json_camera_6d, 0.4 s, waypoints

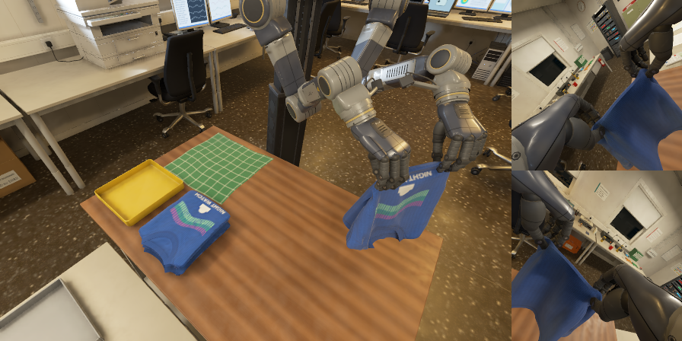R 279 19 544, 14 85 52, 59 35 -73, 3, tips 15 42 122, 22 60 125, 4 60 124, -12 56 122, -28 57 109. L 428 -14 581, -1 88 48, 1 -48 88, 3, tips 17 -41 123, 21 -59 125, 4 -58 125, -12 -53 122, -28 -55 109. Base. Camera 1514, 1 -73 -68
{"right": {"position": [0.279, 0.019, 0.544], "rotation": [0.794, -0.407, 0.452, 0.592, 0.345, -0.728], "gripper": 0.003, "thumb": [0.015, 0.042, 0.122], "index": [0.022, 0.060, 0.125], "middle": [0.004, 0.060, 0.124], "ring": [-0.012, 0.056, 0.122], "little": [-0.028, 0.057, 0.109]}, "left": {"position": [0.428, -0.014, 0.581], "rotation": [-1.000, -0.016, 0.000, 0.008, -0.480, 0.877], "gripper": 0.003, "thumb": [0.017, -0.041, 0.123], "index": [0.021, -0.059, 0.125], "middle": [0.004, -0.058, 0.125], "ring": [-0.012, -0.053, 0.122], "little": [-0.028, -0.055, 0.109]}, "base": [0.000, 0.000, 0.000]}

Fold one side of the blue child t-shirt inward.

{"right": {"position": [0.279, 0.020, 0.543], "rotation": [0.791, -0.410, 0.455, 0.596, 0.344, -0.726], "gripper": 0.000, "thumb": [0.017, 0.051, 0.118], "index": [0.021, 0.051, 0.122], "middle": [0.005, 0.057, 0.123], "ring": [-0.012, 0.056, 0.122], "little": [-0.028, 0.057, 0.109]}, "left": {"position": [0.429, -0.014, 0.581], "rotation": [-1.000, -0.016, 0.000, 0.007, -0.480, 0.877], "gripper": 0.000, "thumb": [0.017, -0.052, 0.119], "index": [0.021, -0.050, 0.122], "middle": [0.004, -0.053, 0.124], "ring": [-0.012, -0.054, 0.122], "little": [-0.028, -0.055, 0.109]}, "base": [0.000, 0.000, 0.001]}
